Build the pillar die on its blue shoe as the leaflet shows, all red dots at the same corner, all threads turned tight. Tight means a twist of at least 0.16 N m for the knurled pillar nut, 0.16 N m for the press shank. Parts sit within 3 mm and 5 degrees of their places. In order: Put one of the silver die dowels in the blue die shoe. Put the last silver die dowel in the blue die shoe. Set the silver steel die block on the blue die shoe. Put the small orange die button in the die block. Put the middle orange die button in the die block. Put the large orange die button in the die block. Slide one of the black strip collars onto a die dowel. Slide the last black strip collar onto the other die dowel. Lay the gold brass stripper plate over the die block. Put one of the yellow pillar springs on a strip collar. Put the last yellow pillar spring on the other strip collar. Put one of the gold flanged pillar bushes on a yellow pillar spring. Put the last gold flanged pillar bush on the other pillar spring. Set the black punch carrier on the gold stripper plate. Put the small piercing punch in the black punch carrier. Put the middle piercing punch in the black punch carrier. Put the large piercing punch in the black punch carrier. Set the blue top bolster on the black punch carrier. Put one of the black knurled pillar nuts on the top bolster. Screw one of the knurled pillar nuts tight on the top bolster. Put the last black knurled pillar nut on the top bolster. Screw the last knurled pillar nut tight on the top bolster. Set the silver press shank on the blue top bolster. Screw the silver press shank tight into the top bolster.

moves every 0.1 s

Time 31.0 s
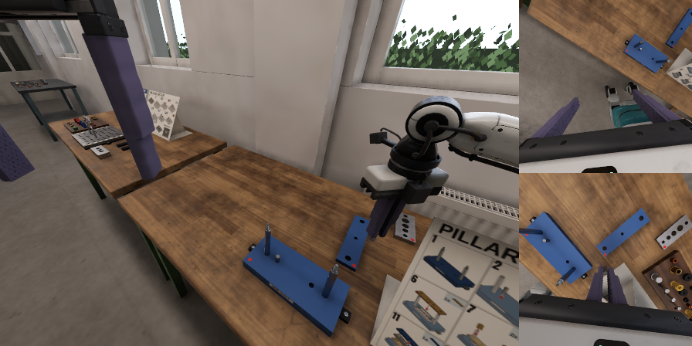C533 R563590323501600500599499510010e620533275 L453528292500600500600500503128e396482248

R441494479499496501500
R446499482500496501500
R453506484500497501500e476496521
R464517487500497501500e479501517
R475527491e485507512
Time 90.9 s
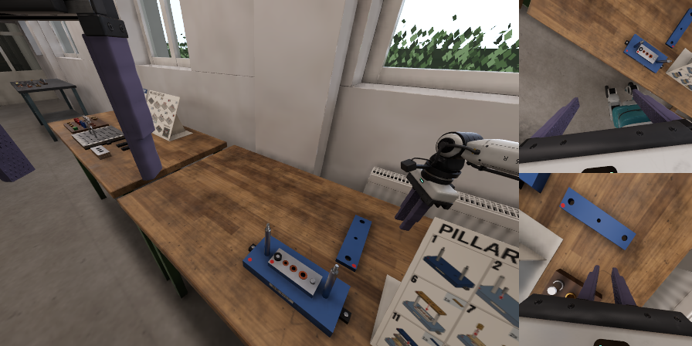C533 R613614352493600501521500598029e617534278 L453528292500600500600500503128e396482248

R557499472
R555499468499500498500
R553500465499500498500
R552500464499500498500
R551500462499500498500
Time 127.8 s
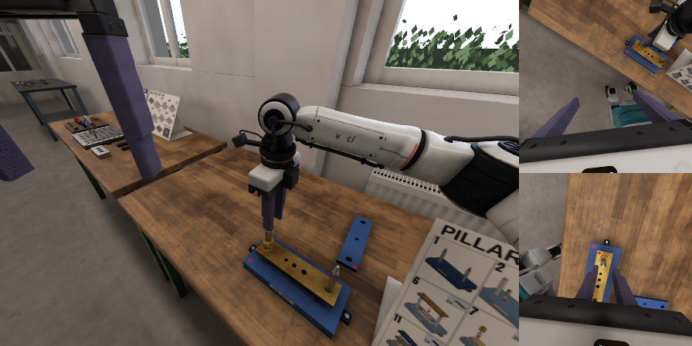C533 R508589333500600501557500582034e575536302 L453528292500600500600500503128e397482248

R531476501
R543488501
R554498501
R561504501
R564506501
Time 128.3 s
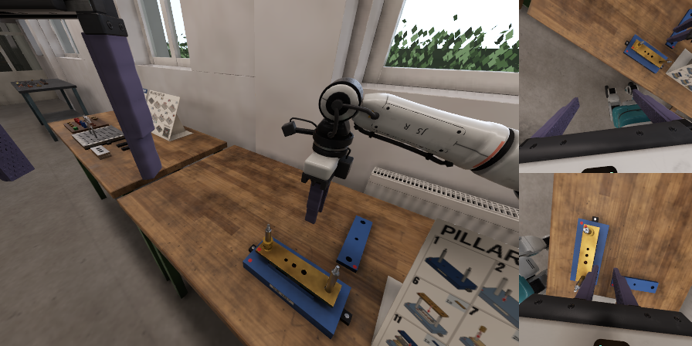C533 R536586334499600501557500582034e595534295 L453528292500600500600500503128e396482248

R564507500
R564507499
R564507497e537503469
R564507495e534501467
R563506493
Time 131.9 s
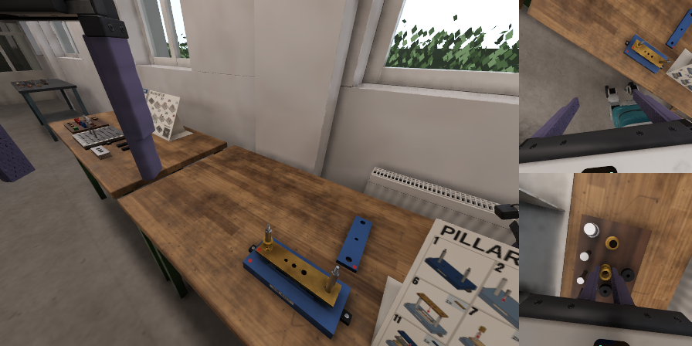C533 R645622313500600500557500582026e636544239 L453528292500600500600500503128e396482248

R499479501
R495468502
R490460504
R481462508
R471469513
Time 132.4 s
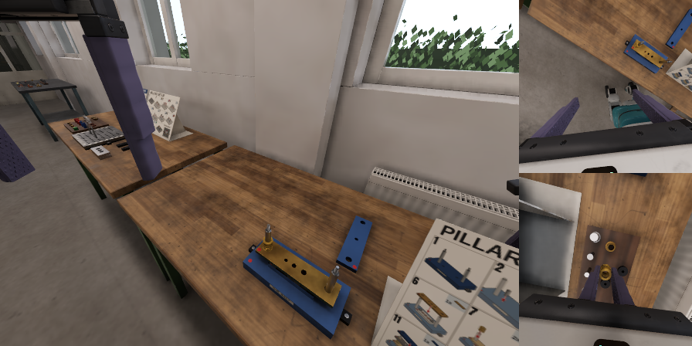C533 R642607315500600500557500582026e636542240 L453528292500600500600500503128e396482248

R459478518e495495521 Le501500500
R450484522
R445488524
R442491523
R440491518
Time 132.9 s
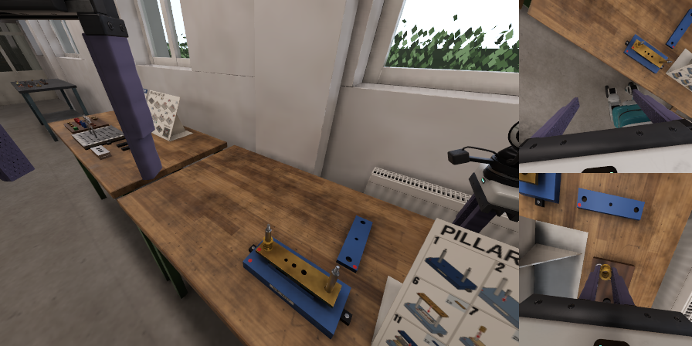C533 R614596327501600500557500582026e632540255 L453528292500600500600500503128e396482248

R439490513
R438490506
R438490499
R439490490e487492520
R441490482e487493519
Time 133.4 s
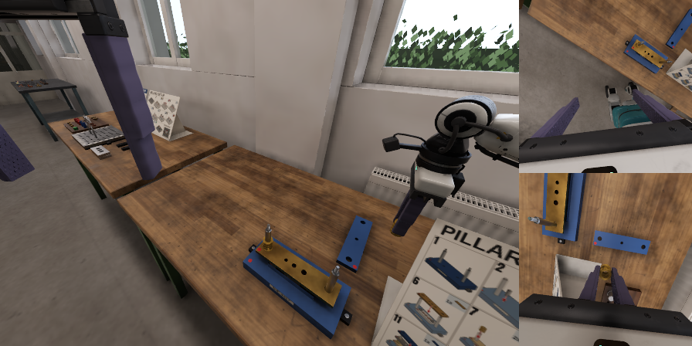C533 R580590328501600500557499582026e624538269 L453528292500600500600500503128e397482248

R443490476e487494517
R445491471
R447491469
R449491469
R455492473
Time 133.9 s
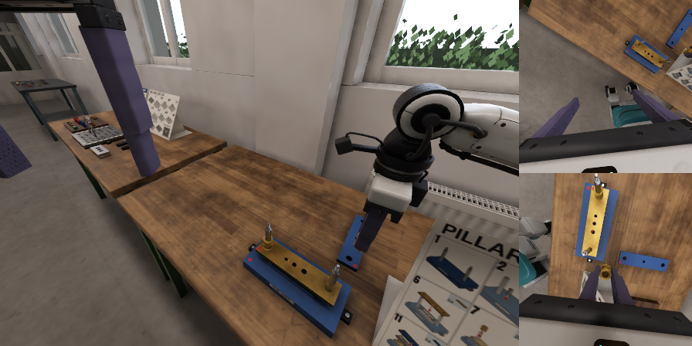C533 R550584312501600501557499582026e615534280 L453527292500600500600500503128e397482248

R464494479
R477499486
R488504492
R495506497
R499506499
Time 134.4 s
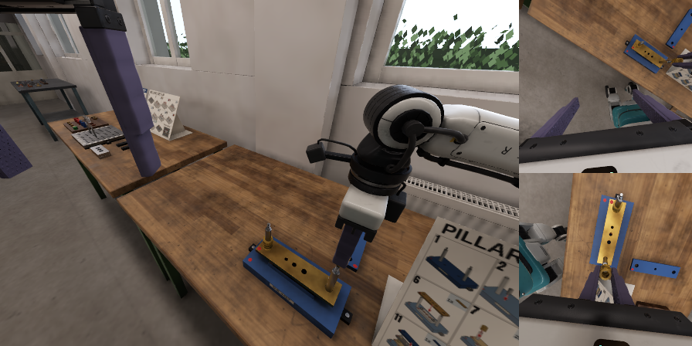C533 R539584306500600500557500582026e609533285 L453527292500600500600500503128e397482248

R500505500
R500503500
hold
hold
R500507501
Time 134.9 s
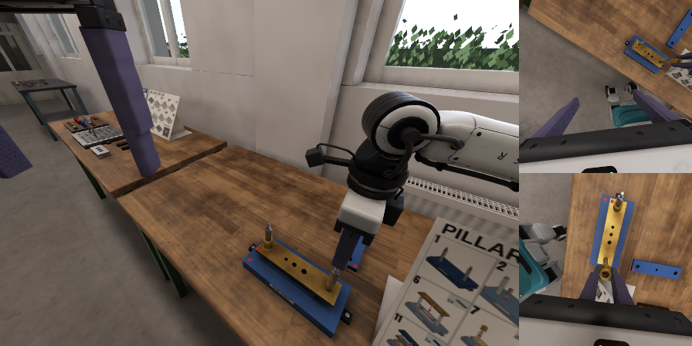C533 R539586305500600500557500582026e610534285 L453527292500600500600500503128e397482248

R500514500
R500516500
R500514500
R500514500
R500517500
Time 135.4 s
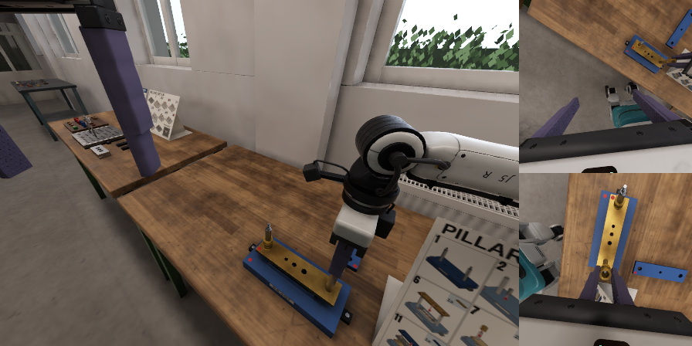C533 R539594305500600500557500582026e610537285 L453527292500600500600500503128e397482248

R500525500
R500531500
R500531500
R500527500
R500518500e500506499
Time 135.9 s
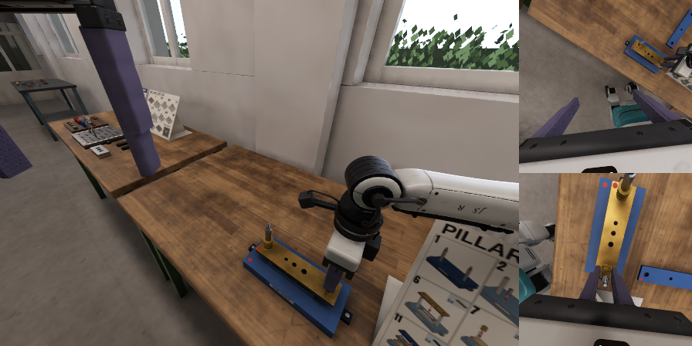C533 R539609305500600500557500582026e611545284 L453527292500600500600500503128e397482248

R500510500e501501499
R500504500
hold
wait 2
R500500500500500500510
R500500500500500500508
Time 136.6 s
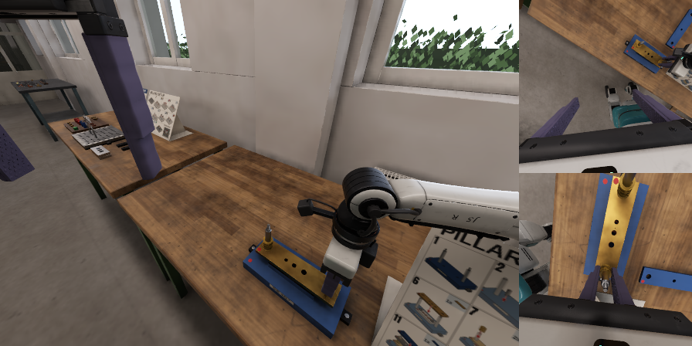C533 R539612305500600500557500582026e611546284 L453528292500600500600500503128e396482248

hold
hold
hold
hold
R500495500
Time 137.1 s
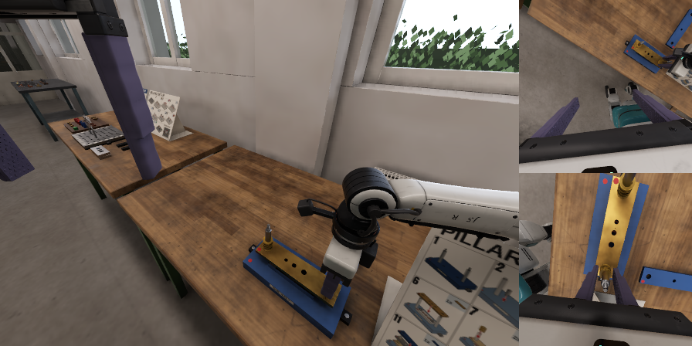C533 R539612305500600500557500582034e611546284 L453528292500600500600500503128e396482248

R500485500
R500471501
R501458501
R504454503
R509458507
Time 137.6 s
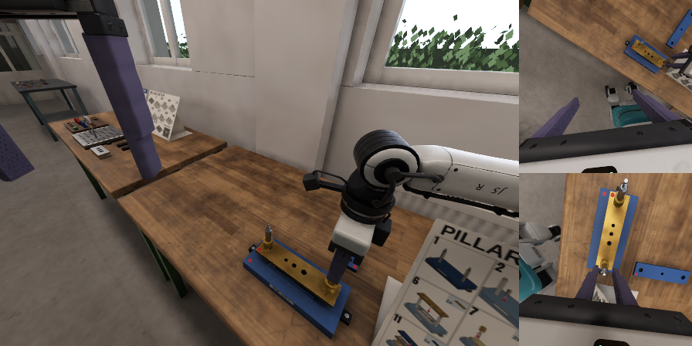C533 R540595306500600500557500582034e611539284 L453528292500600500600500503128e397482248

R516468514
R524480521
R532493528
R541503535
R547510538
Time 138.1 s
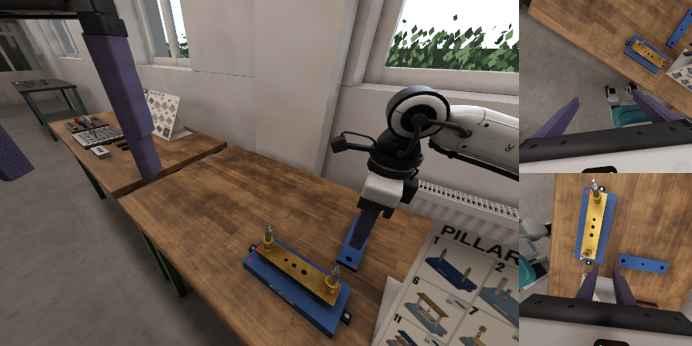C533 R554586319500600499557501582034e616536279 L453528292500600500600500503128e397482248

R551513538e511504488
R554515533e512502486
R558515526
R561515516
R563515506
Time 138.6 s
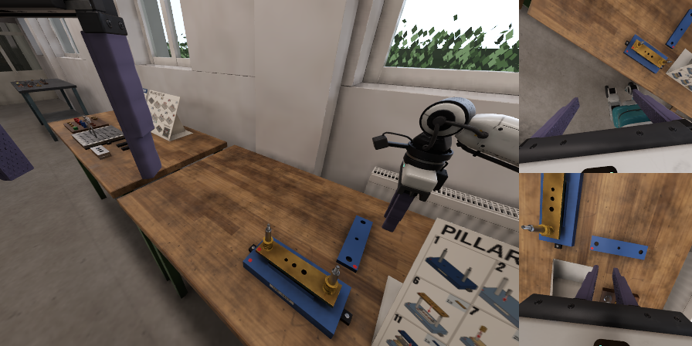C533 R584594334499600499557501582034e623539271 L453528292500600500600500503128e397482248

R564514496
R562514488
R561514482
R559514480
R553515481
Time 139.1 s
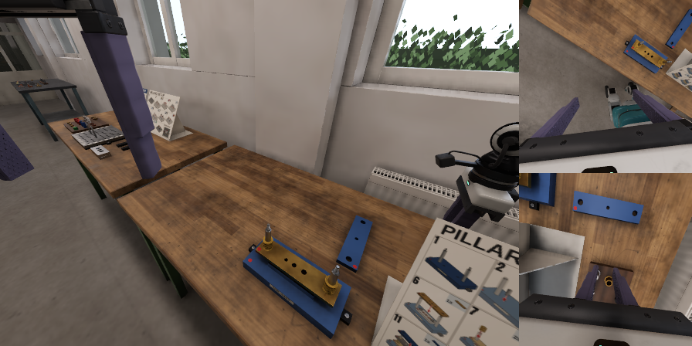C533 R615601329499600500557500582034e632542255 L453528292500600500600500503128e396482248

R543517485
R530518489
R515519495
R505517498
R501511500
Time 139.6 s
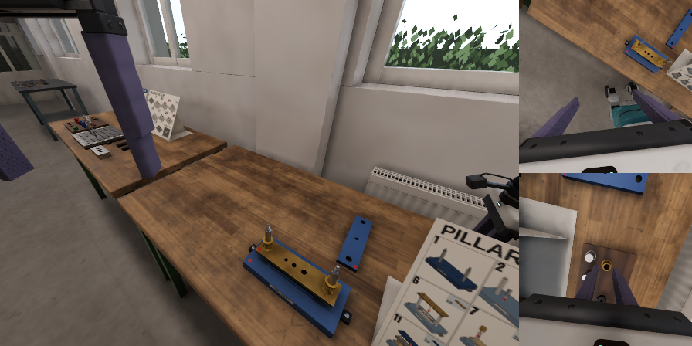C533 R632611323500600500557500582034e634543248 L453528292500600500600500503128e397482248

R500506500
hold
hold
hold
R500510501
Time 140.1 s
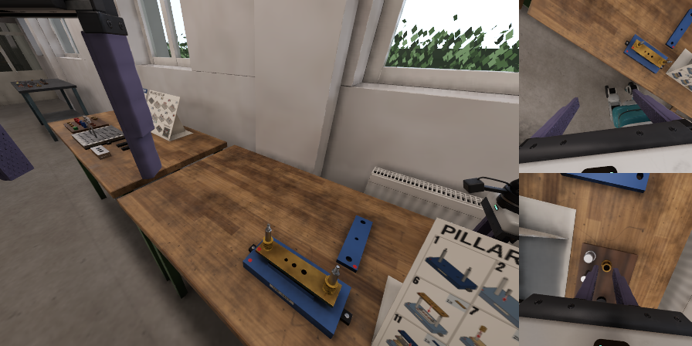C533 R632613323500600500557500582034e634544248 L453528292500600500600500503128e397482248

R501521503
R501524502
R500520501500500500466
R499512500
hold
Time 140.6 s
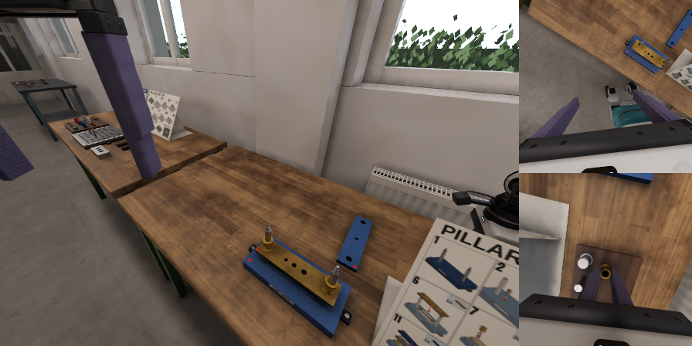C533 R632622324500600500557500582023e634546250 L453528292500600500600500503128e397482248

hold
hold
R495498503
R488494507e498497507
R475490513e496495512
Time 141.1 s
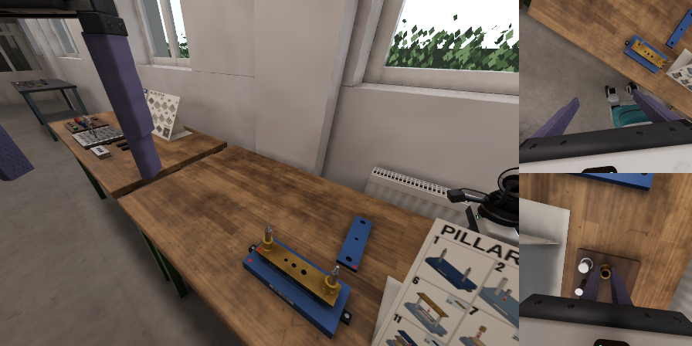C533 R628621326500600500557500582022e633545251 L453528292500600500600500503128e396482248

R463487519
R453485525
R447484528
R444483529
R444482528
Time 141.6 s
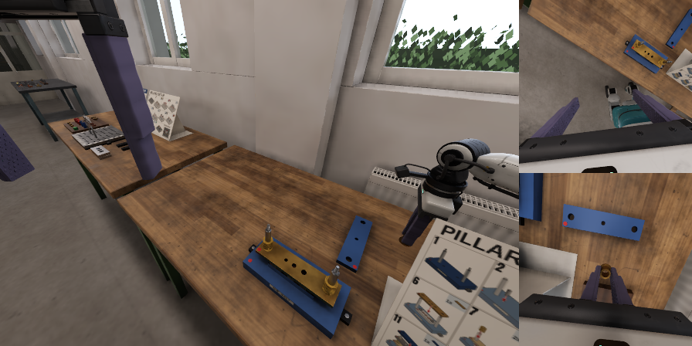C533 R604614338500600499557500582022e626545267 L453528292500600500600500503128e396482248

R443482526
R441483522
R439482516501500500500
R438482511
R438481506
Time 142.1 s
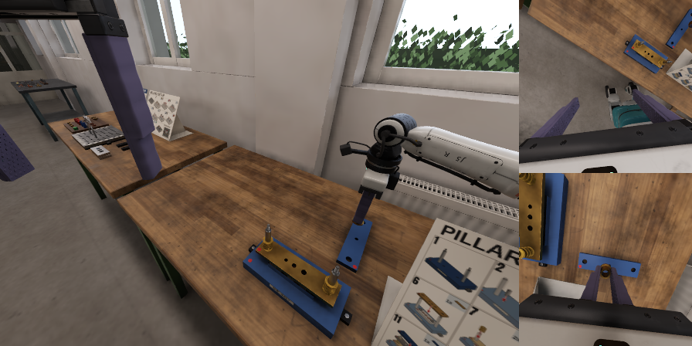C533 R571604349501600500557500582022e610542285 L453528292500600500600500503128e397482248

R438481500e469489523 Le500500500
R438482494
R438482489
R439482484
R439483481
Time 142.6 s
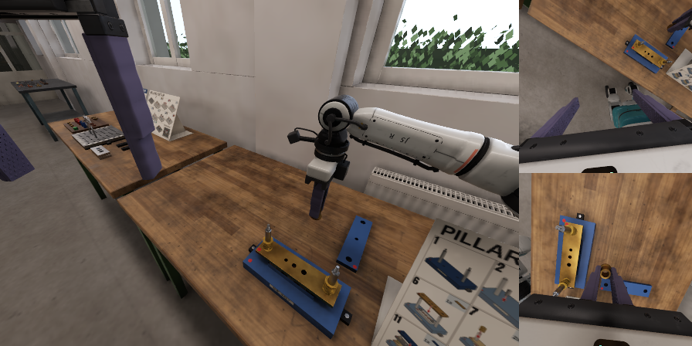C533 R534593343501600500557499582022e594537296 L453528292500600500600500503128e397482248

R440483480
R442484480
R449486483
R458488486
R472494490
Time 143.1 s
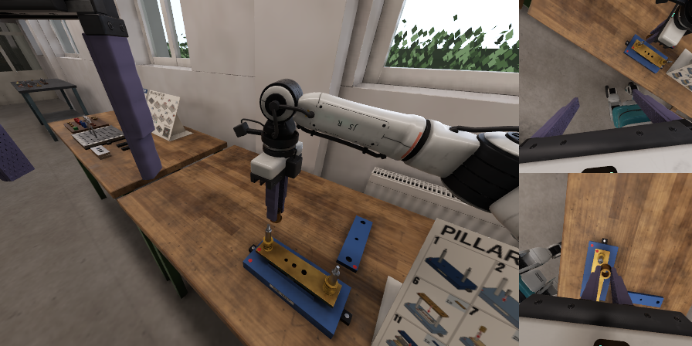C533 R507586334501600500557499582022e574533301 L453528292500600500600500503128e397482248

R484500494
R494505498
R499507500
R500505501
R500503500
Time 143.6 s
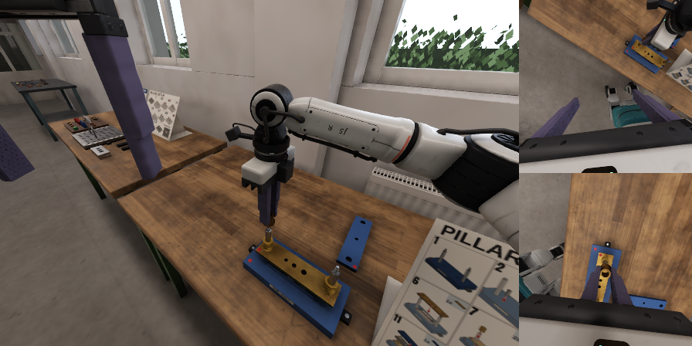C533 R504588333500600500557500582022e572533302 L453528292500600500600500503128e396482248

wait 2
R500500500
hold
R500501500
R500507500
R500513500
R500514500
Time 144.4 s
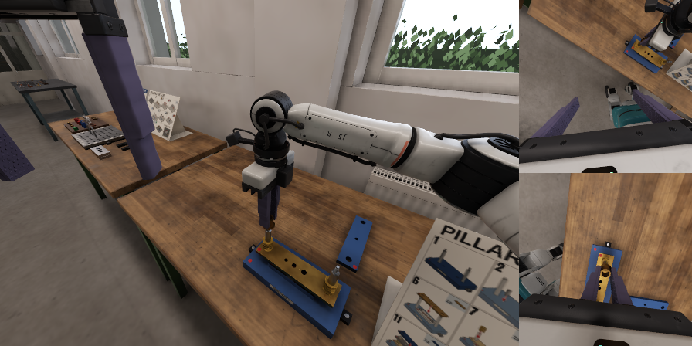C533 R504591333500600500557500582022e572535302 L453528292500600500600500503128e396482248

R500513500
R500514500
R500515500
R500518500
R500521500
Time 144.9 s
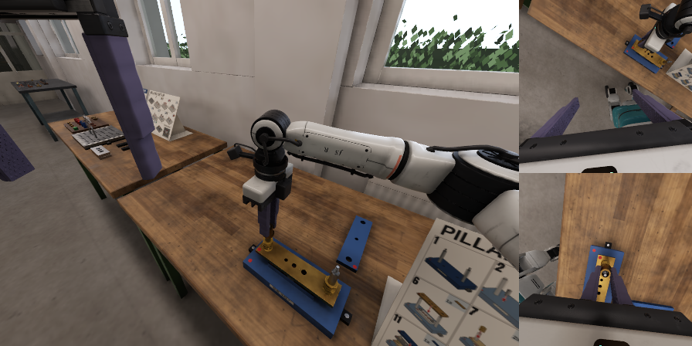C533 R504600333500600500557500582022e573539302 L453528292500600500600500503128e396482248

R500517500
R500510500
hold
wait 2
R500501500500500500510
R500501500500500500508
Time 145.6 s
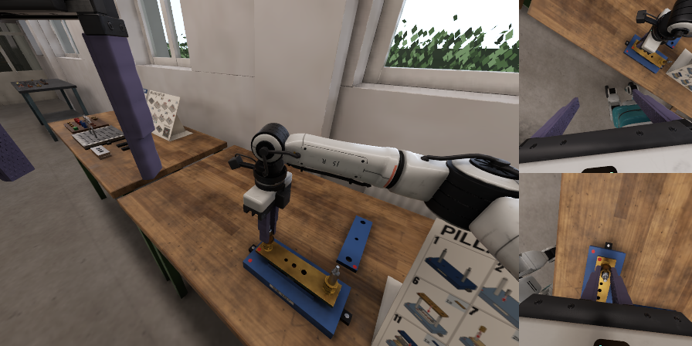C533 R504604333500600500557500582022e573542302 L453528292500600500600500503128e396482248

hold
hold
R500495500
R500485500
R503475500
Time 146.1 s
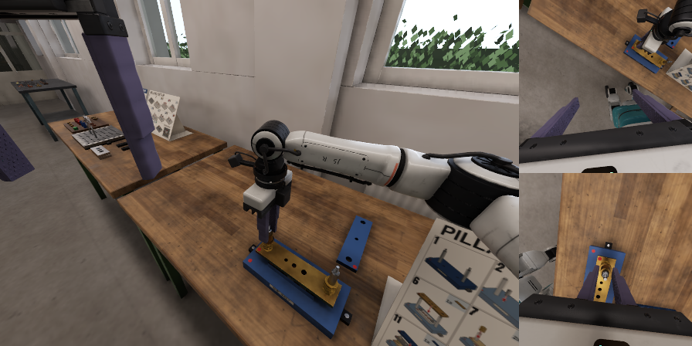C533 R504602333500600500557500582030e573541302 L453528292500600500600500503128e396482248

R508467500
R516467501
R525473502
R536484503
R546494504
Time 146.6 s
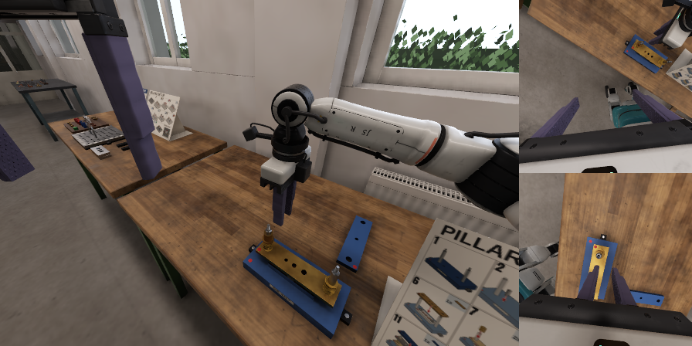C533 R515587334500600501557499582030e581534300 L453528292500600500600500503128e397482248

R555502504
R560507504
R561508504
R561508504
R561508504
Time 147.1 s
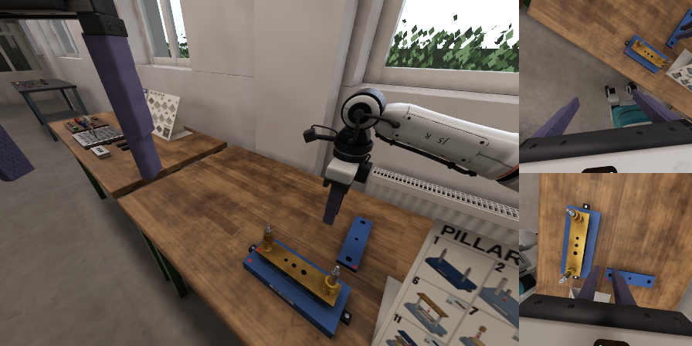C533 R547590336500600500557500582030e604537289 L453528292500600500600500503128e396482248

R562508503e532501474
R562508501
R562507499
R561508497
R561508494
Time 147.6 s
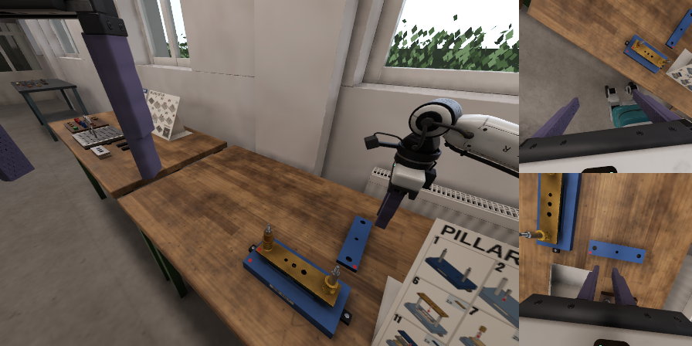C533 R581594337500600500557500582030e621539274 L453528292500600500600500503128e396482248

R561508491
R560508489
R559508486
R559508483
R559508481
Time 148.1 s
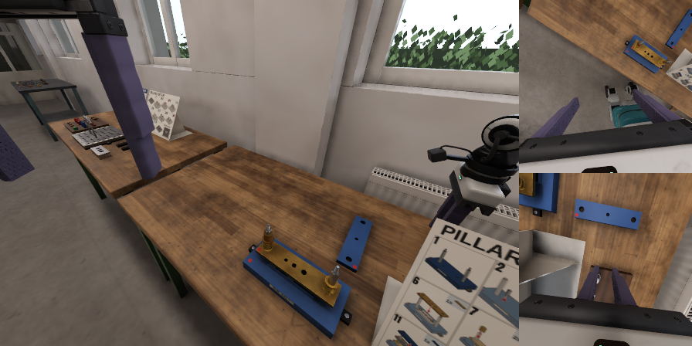C533 R614599330500600500557500582030e631541257 L453528292500600500600500503128e396482248

R558508479
R557508476
R555507474
R554508472
R554508471
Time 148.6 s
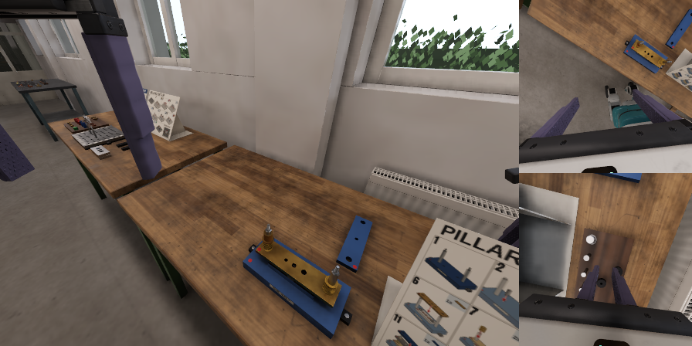C533 R645603317500600500557500582030e636542242 L453528292500600500600500503128e396482248

R554508471
R554508471
R553507471499500499503
R552507472
R546506475
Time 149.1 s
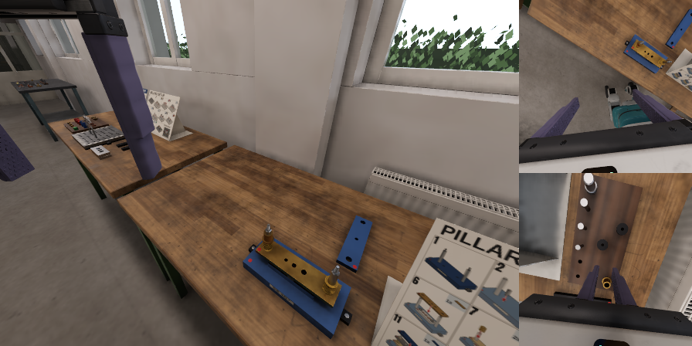C533 R674607301500600500557500582030e637542236 L453528292500600500600500503128e396482248

R536505480
R524506487
R513508494
R505509498
R502508500
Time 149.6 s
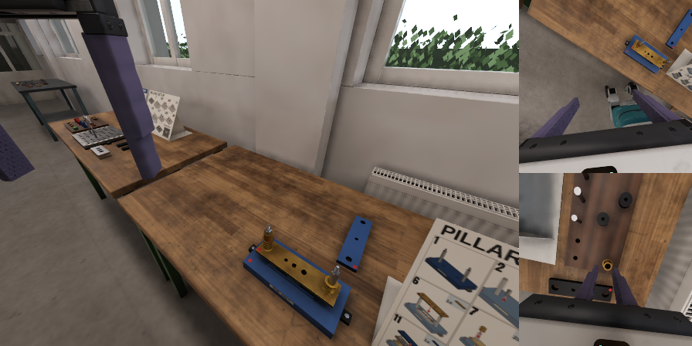C533 R686611295500600500557500582033e637543238 L453528292500600500600500503128e396482248

R500505500
hold
R500500500
hold
hold
R501507503
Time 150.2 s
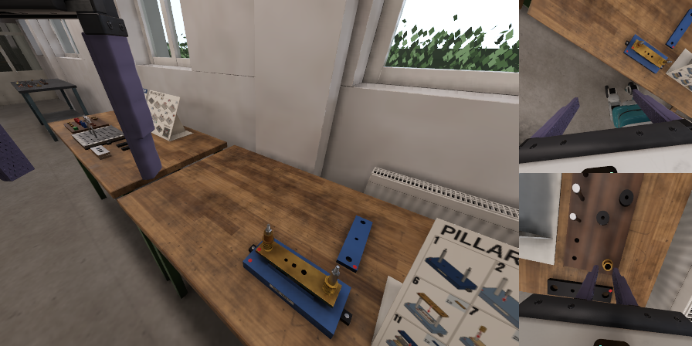C533 R686612295501600499557500582033e637543238 L453528292500600500600500503128e396482248

R501514505
R501518504500501501500
R501518502
R500516500501500500500
R500513500501500499466
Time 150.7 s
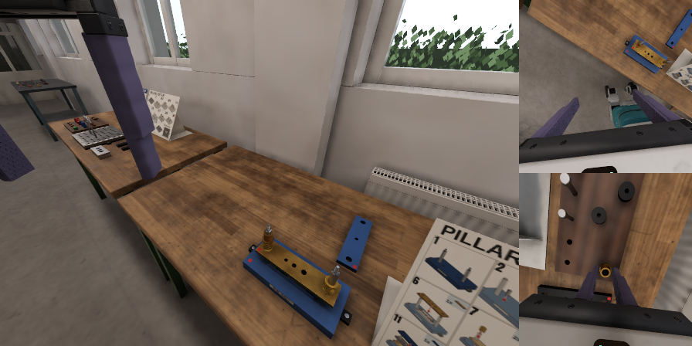C533 R687621296500600500557500582033e636545242 L453528292500600500600500503128e396482248

R500507500
R500502500500500500500
hold
R500500500
hold
R499499501
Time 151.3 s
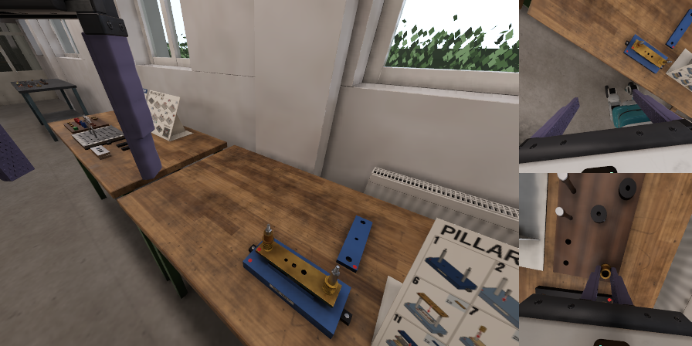C533 R687623296500600500557500582023e636545241 L453528292500600500600500503128e396482248

R495497504
R490494508
R480492515
R470490522
R460487529
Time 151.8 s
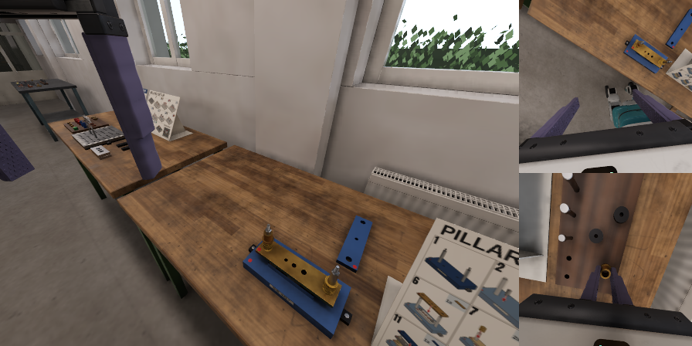C533 R678620302500600500557500582023e636544240 L453528292500600500600500503128e396482248

R454485535
R451485537
R451485537
R451485536
R450485535
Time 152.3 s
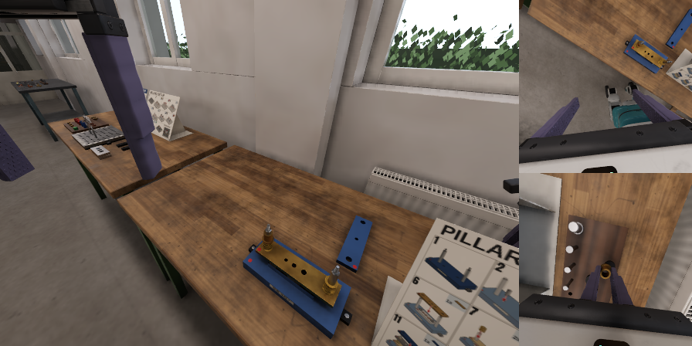C533 R649611324501600500557500582023e634545249 L453528292500600500600500503128e397482248

R448484532
R446483528e491497524
R444483522e491495522
R442483516e491497520
R441483509e492497517
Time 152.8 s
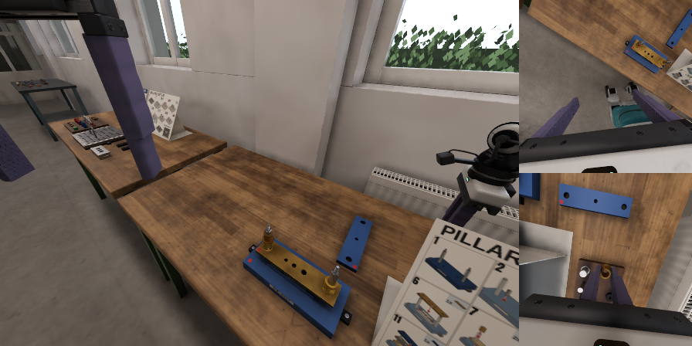C533 R619602336501600500557499582023e629544261 L453528292500600500600500503128e397482248

R440483504e492496515
R440483497
R440483490
R441483484
R443484479
